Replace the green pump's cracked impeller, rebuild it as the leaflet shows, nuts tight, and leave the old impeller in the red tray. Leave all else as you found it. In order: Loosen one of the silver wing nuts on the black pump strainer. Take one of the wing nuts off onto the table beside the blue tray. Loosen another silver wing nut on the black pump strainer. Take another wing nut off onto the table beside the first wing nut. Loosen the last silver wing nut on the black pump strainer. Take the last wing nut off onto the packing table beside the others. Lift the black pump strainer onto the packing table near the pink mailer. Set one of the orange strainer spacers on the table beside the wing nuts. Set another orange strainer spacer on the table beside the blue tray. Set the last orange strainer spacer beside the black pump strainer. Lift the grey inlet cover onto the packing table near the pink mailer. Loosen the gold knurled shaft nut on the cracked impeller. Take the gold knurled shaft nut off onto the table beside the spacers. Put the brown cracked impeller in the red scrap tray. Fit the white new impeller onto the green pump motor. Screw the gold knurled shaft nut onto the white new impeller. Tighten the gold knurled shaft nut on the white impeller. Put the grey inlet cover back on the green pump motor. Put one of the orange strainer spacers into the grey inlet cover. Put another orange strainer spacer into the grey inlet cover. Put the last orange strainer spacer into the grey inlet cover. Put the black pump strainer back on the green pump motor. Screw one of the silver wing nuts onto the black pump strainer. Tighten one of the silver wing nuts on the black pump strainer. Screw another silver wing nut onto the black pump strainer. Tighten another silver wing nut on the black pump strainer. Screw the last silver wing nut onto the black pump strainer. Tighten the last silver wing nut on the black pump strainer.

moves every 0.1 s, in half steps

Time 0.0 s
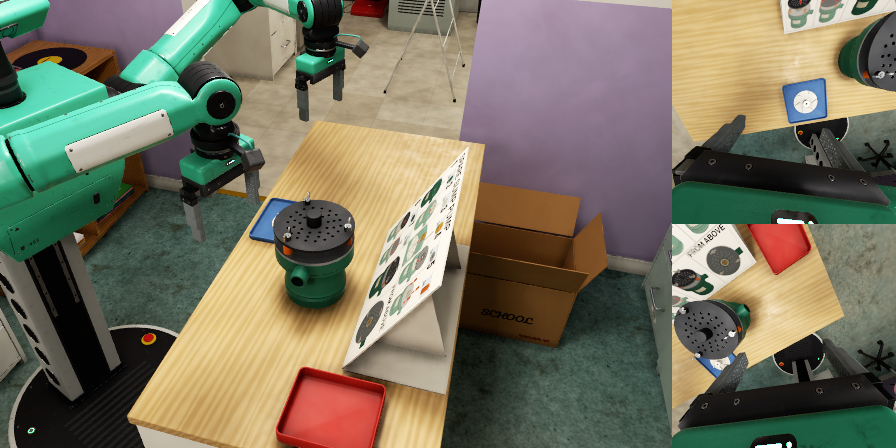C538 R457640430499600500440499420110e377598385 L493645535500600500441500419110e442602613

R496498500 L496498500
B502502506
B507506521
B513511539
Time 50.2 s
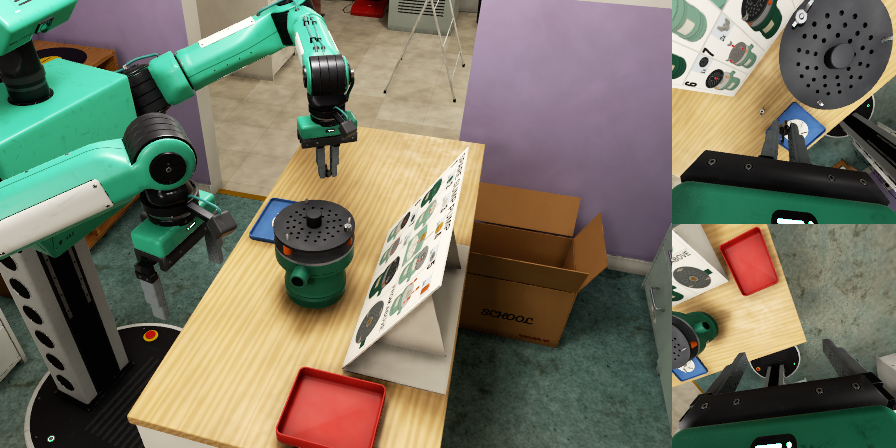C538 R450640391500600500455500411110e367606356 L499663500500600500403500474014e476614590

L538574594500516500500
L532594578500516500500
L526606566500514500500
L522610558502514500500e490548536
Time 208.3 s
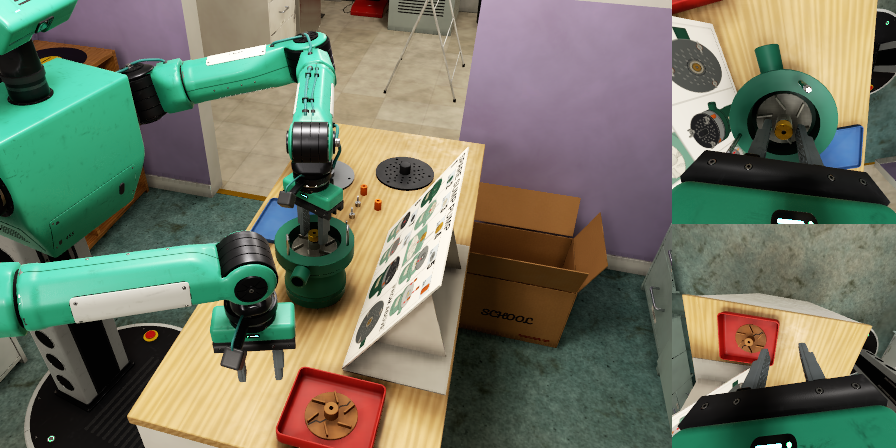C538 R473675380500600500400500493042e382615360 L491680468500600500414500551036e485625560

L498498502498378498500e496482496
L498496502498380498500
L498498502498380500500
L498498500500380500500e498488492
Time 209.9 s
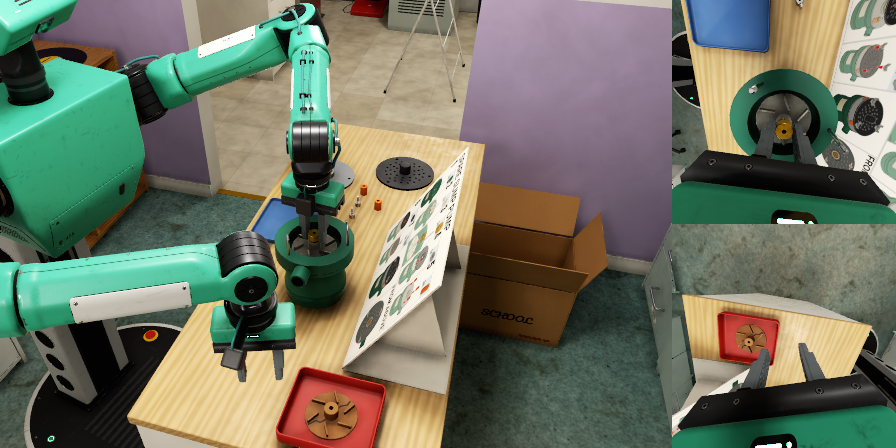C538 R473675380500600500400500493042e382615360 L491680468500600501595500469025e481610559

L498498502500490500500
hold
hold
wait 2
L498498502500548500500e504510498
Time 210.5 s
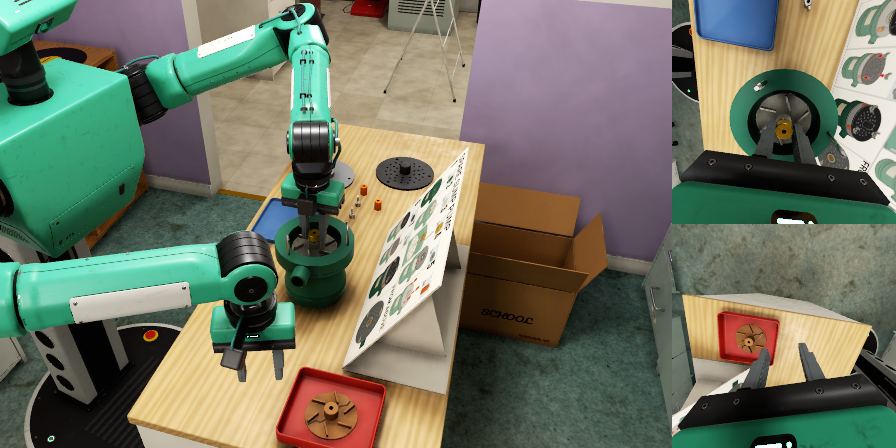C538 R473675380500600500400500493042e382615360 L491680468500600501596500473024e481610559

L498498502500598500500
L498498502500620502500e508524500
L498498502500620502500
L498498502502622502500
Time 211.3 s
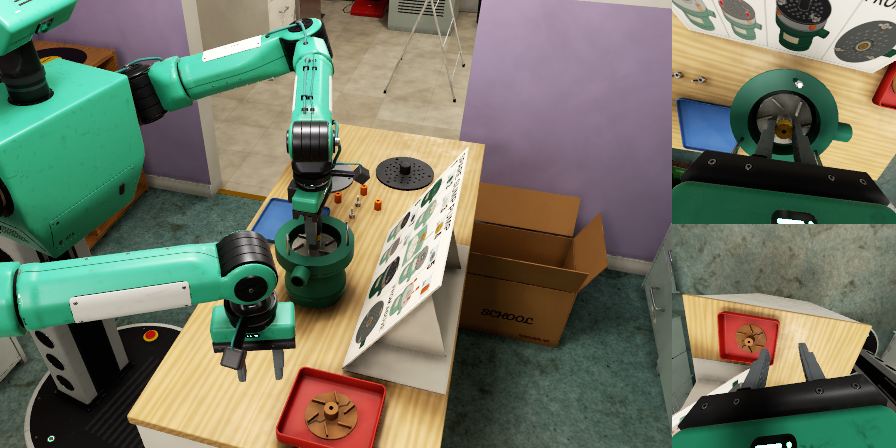C538 R473675380500600500400500493042e382615360 L491680468500600500466500406024e484618560

L498498500502622500500
L498498500502622500500e504516496
L498498500502622500500
L498498500502620500500
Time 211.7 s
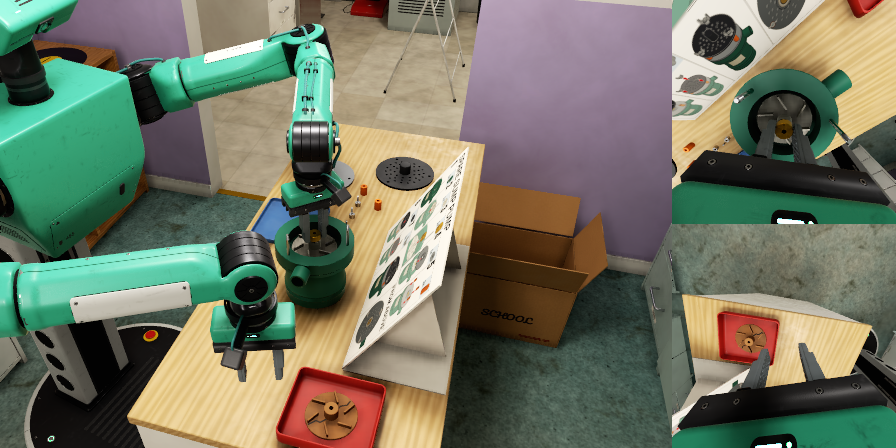C538 R473675380500600500400500493042e382615360 L491680468500600500406500465024e485622560

L498498500502622500500e504514494
L498498500502622500500
L496498500502622502500
L496498500500622502500e504516494
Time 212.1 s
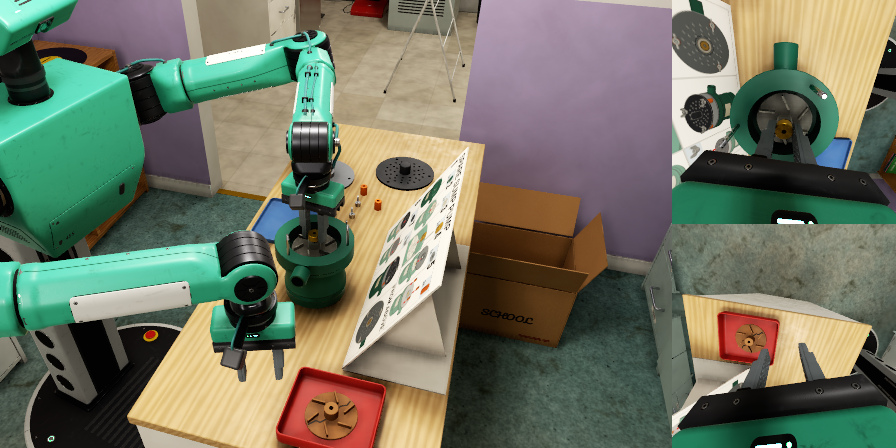C538 R473675380500600500400500493042e382615360 L491680468501600500414500550024e485625560

L496498500500622502500
L496498500500622502500
L496498500502622502500e502514496
L496498500502622502500
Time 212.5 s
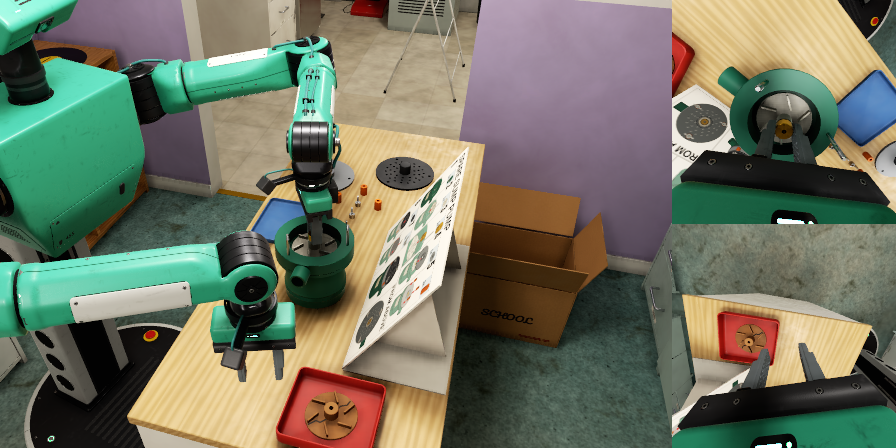C538 R473675380500600500400500493042e382615360 L491680468501600500483500599024e486628561

L496498500502622502500
L496498500502622502500e504514490
L496498500502622500500
L496498500502622500500e502508494
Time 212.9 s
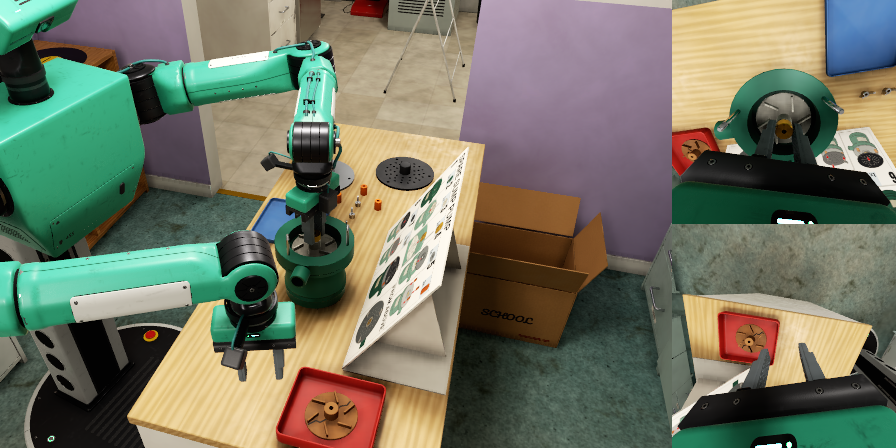C538 R473675380500600500400500493042e382615360 L491680468500600500564500576024e486631560

L496498500502614500512
L496498500502572500500
L496498500500528500500
hold
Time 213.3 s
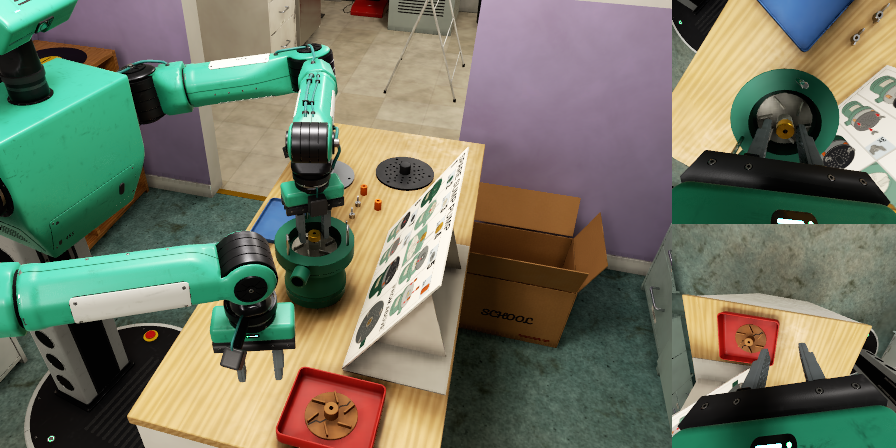C538 R473675380500600500400500493042e382615360 L491680468500600500595500532036e487632560

L500500502500492500500
L500500502500452500500e500496494
L498498502500408500500
L498496502500384498500e498488498
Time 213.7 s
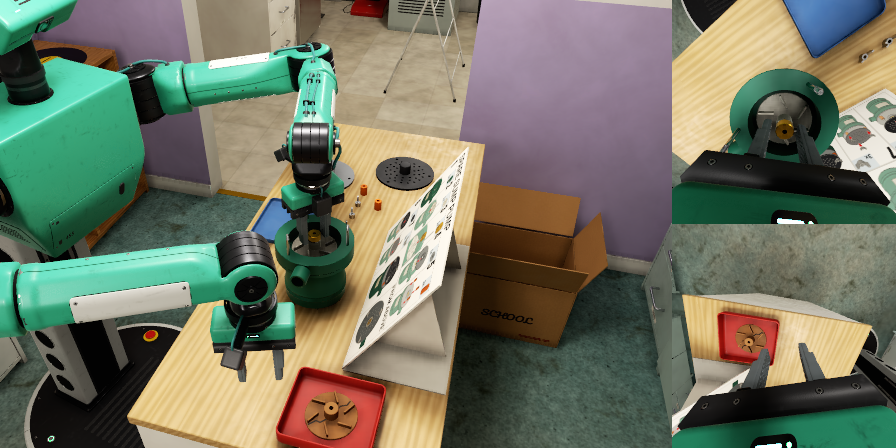C538 R473675380500600500400500493042e382615360 L491680468500600500580500561036e486631560

L498498502500380498500
L498498500498380498500e498486496
L498498502498380498500
L498498502500378500500
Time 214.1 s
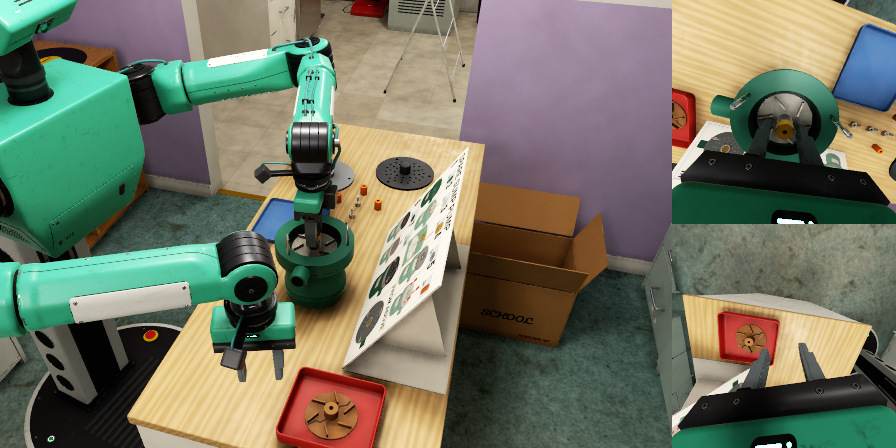C538 R473675380500600500400500493042e382615360 L491680468501600500506500600036e486628560

L498500502500378500500e498490496
L498498500500378500500
L498496502500380498500
L498498502500380498500e498486498
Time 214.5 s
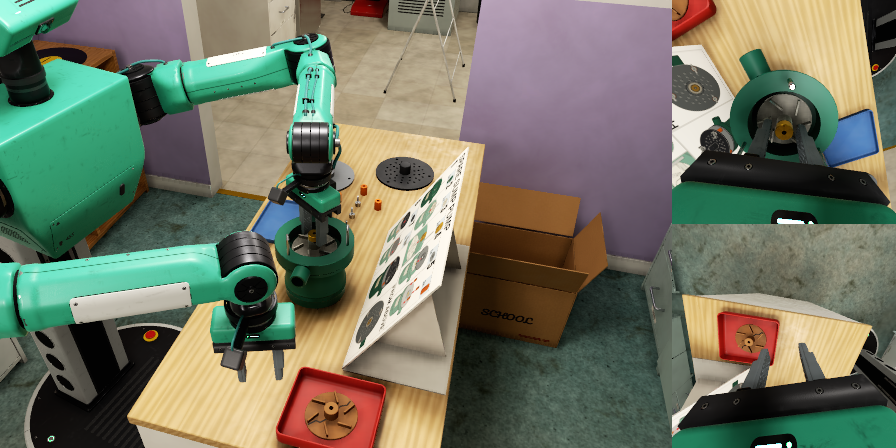C538 R473675380500600500400500493042e382615360 L491680468500600500427500569036e486626560

L498500502498378498500
L498498500498380498500
L498498502500380500500e498488496
L498498502500378500500
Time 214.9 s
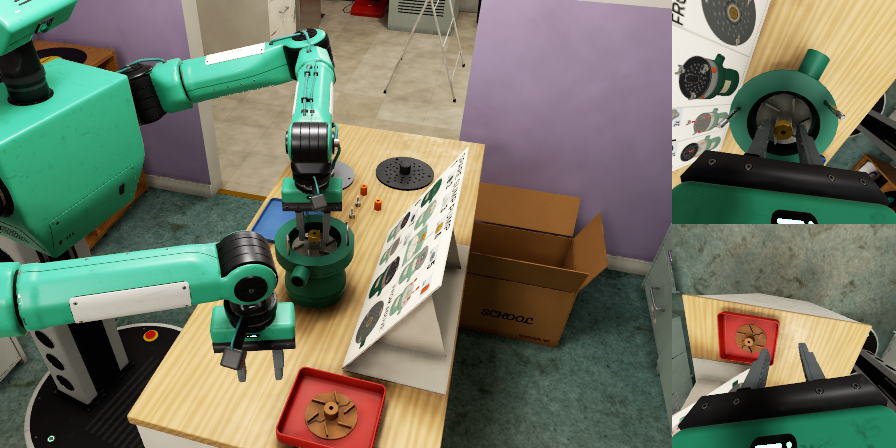C538 R473675380500600500400500493042e382615360 L491680468500600500401500489036e485623560

L498498502498378498500e496484496
L498498502498378498500
L498496502498380500500e496484494
L498498502500378500500
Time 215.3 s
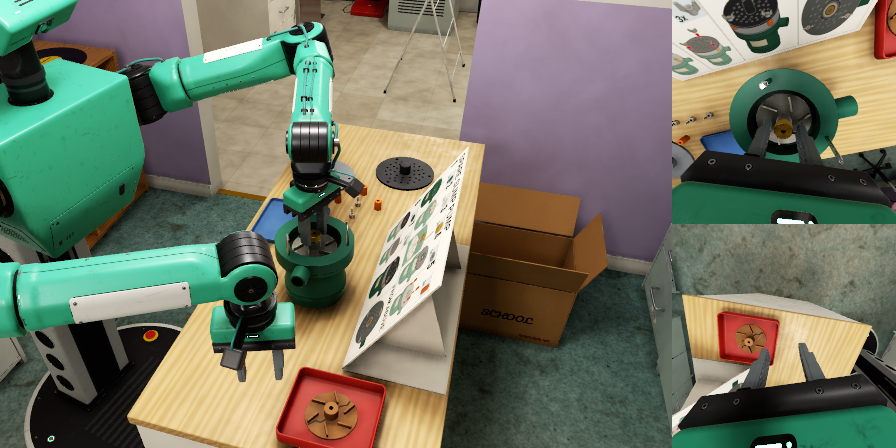C538 R473675380500600500400500493042e382615360 L491680468500600500445500417036e484620560

L500498500500380498500
L498500502498380498500e496484494
L498498502498378498500
L498496502498380498500e494480494
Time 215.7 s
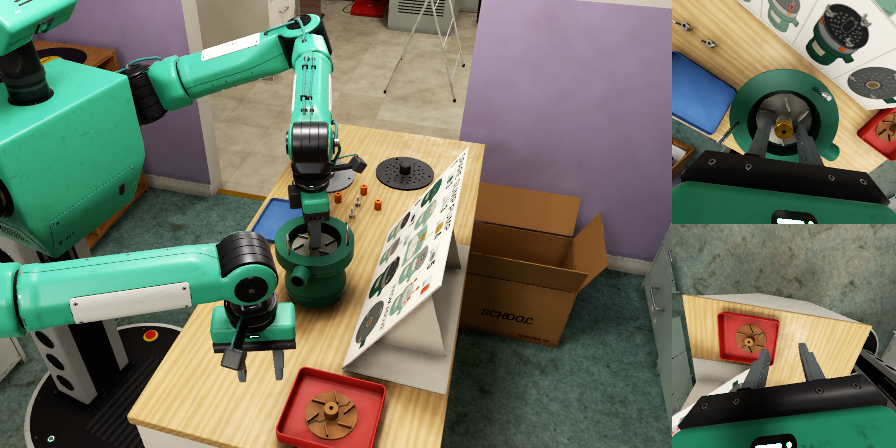C538 R473675380500600500400500493042e382615360 L491680468501600500529500404036e483616560

L498498502498380500500
L498498500498380500500e494480492
L498498500500388498464
L498498502500424498500
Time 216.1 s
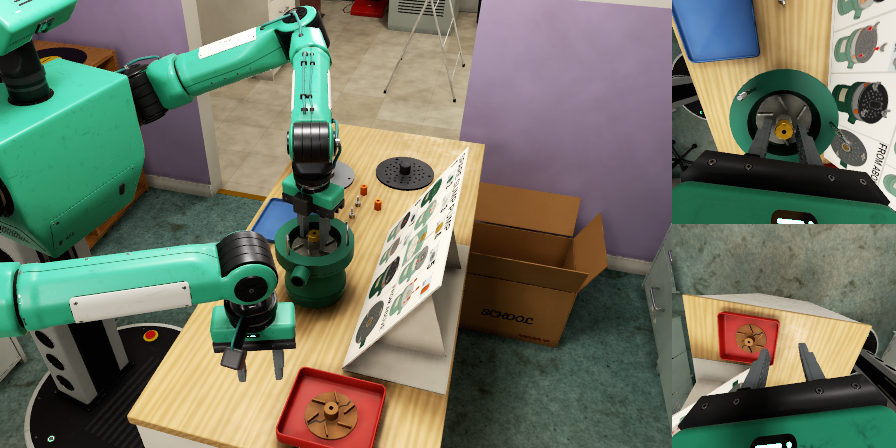C538 R473675380500600500400500493042e382615360 L491680468500600500591500458026e482611559

L498498502500464500500
hold
hold
L498498502500550500500e504510498
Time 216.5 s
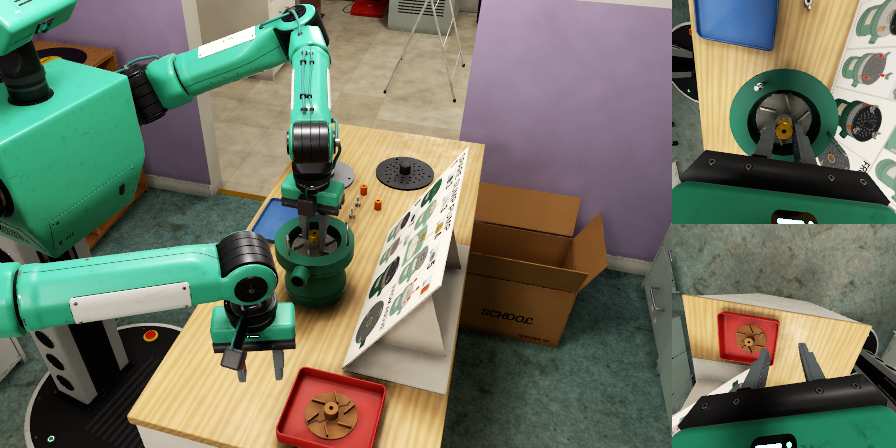C538 R473675380500600500400500493042e382615360 L491680468500600501596500473025e481611559

L498498502500598500500
L498498502500620502500e508524500
L498498502500620502500
L498498502502622502500e508524498
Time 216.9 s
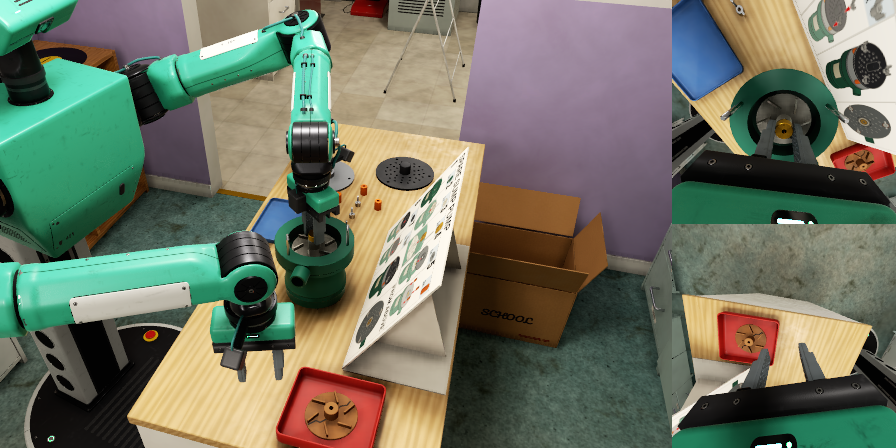C538 R473675380500600500400500493042e382615360 L491680468501600500550500414025e483615560

L498498502502622502500
L498498502502620502500e506520496
L498500500502622502500
L498500500502620502500e506520494
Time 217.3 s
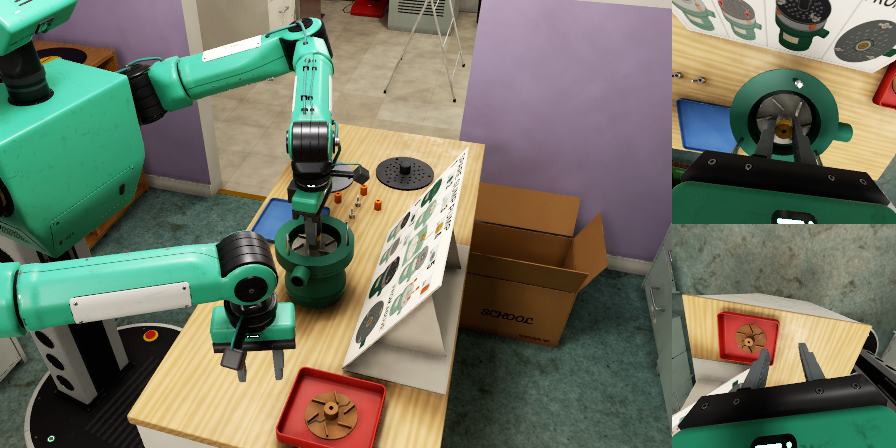C538 R473675380500600500400500493042e382615360 L491680468500600500466500406025e484619560

L498498500502620500500
L498498500502622500500e504514496
L498498500502622500500
L498500500502622500500
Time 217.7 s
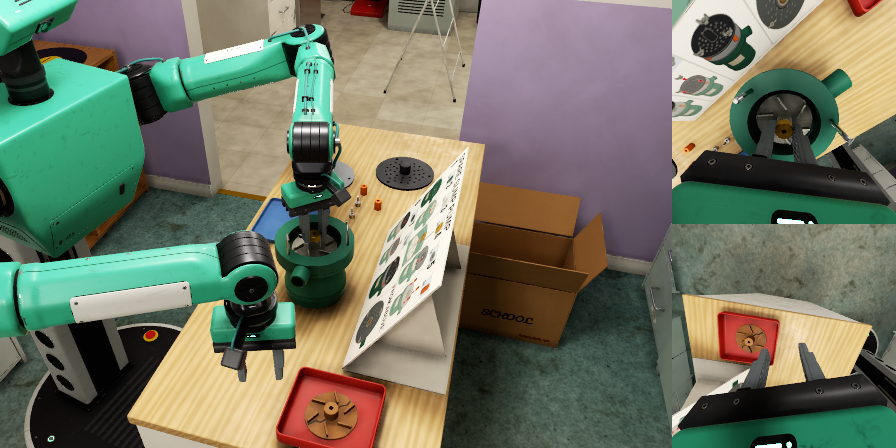C538 R473675380500600500400500493042e382615360 L491680468500600500406500466025e485622560

L498500500502622500500e504516496
L498500500500622500500
L496500500500622500500
L496500500502622502500e504516494
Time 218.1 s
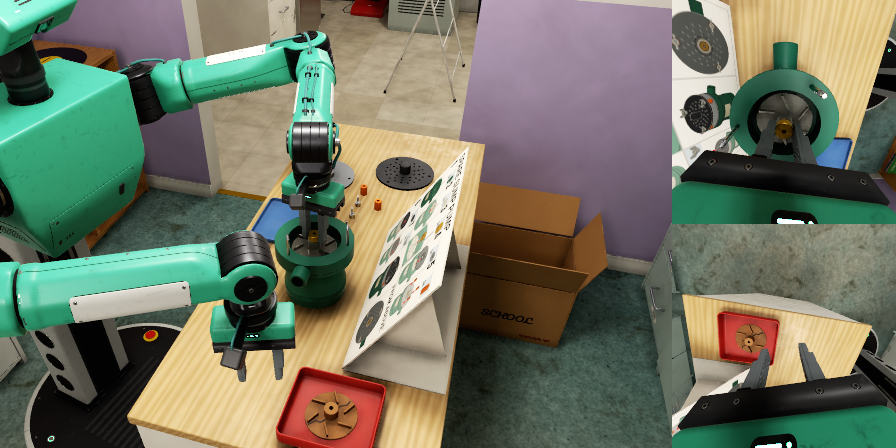C538 R473675380500600500400500493042e382615360 L491680468501600500414501550025e486626561

L496498500502622502500
L496498500502622502500e502510496
L496498500500622502500
L496498500500620502500
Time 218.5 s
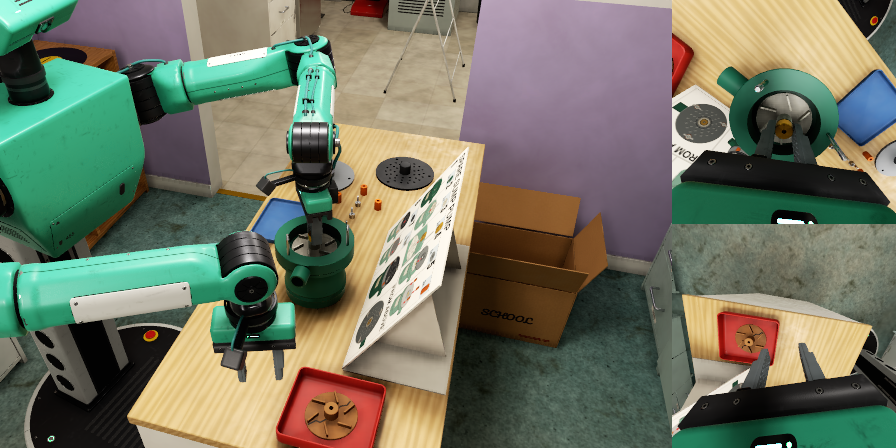C538 R473675380500600500400500493042e382615360 L491680468501600500483500599025e486628560

L496498500502622502500e502512494
L496498500502622502500
L496498500502622500500
L496498500502620500500e502510496
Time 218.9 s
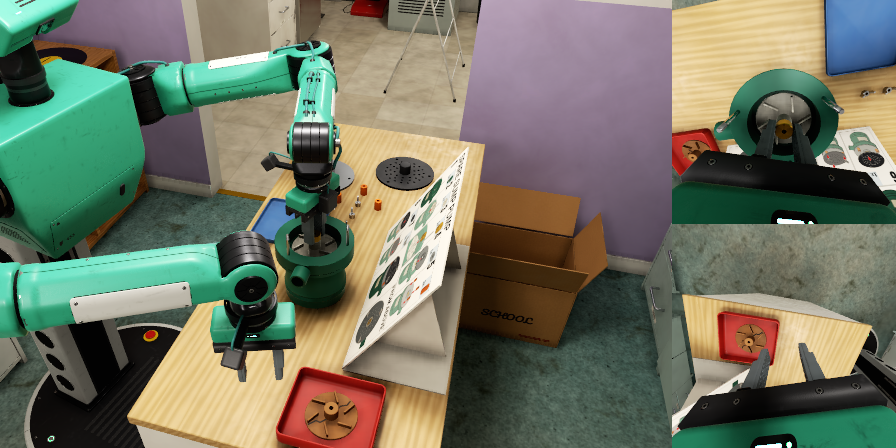C538 R473675380500600500400500493042e382615360 L491680468500600500565500576025e486631560

L496498500502614500512
L496498500502574500500
L498500500500528500500
hold
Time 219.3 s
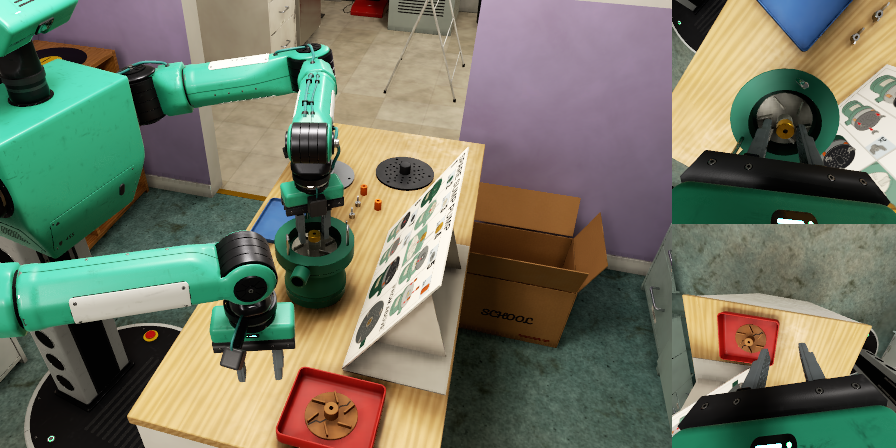C538 R473675380500600500400500493042e382615360 L491680468501600500595499531037e487632560

L498498502500492500500
L498498502500450500500
L498498502500406500500e500492494
L498498502500384500500
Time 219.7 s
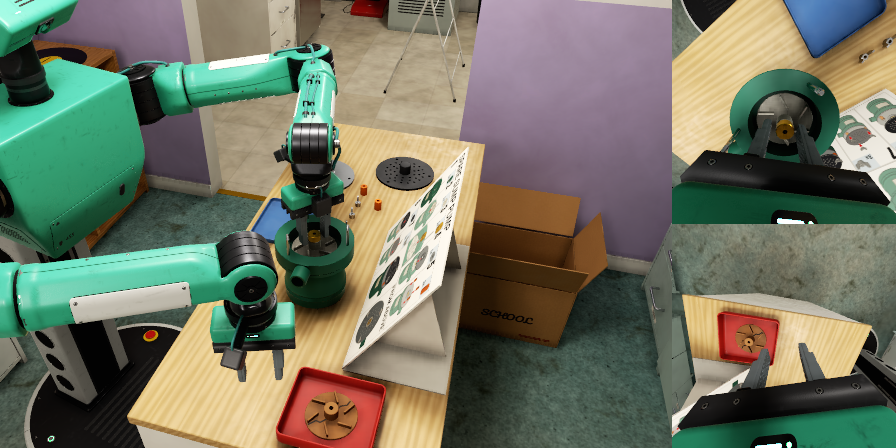C538 R473675380500600500400500493042e382615360 L491680468500600500580500561037e486632560

L498496502500378498500e498484498
L498500502498378498500
L498498502498378498500
L498498502500380500500e498488498
